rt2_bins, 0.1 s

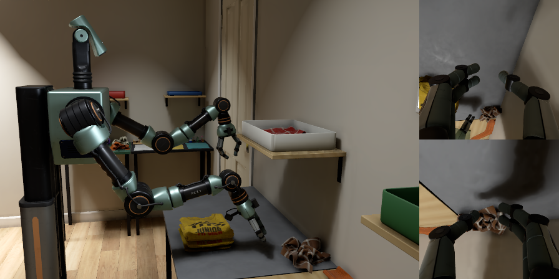R 667 -213 839, 49 -9 -86, 18 98 0, 30, tips 0 -24 146, 12 23 147, -12 23 147. L 664 237 1036, 19 -1 -98, 97 14 19, 31, tips 0 24 145, 12 -23 147, -12 -23 146. Base. Camera 240 -1401 1413, 19 97 -18, 98 -19 1

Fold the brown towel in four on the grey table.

0 128 128 128 128 128 128 193 128 128 128 128 128 128 128 128 128 129 128 128 128 128 128 193 128 128 128 128 128 128 128 128 128 140 130 128
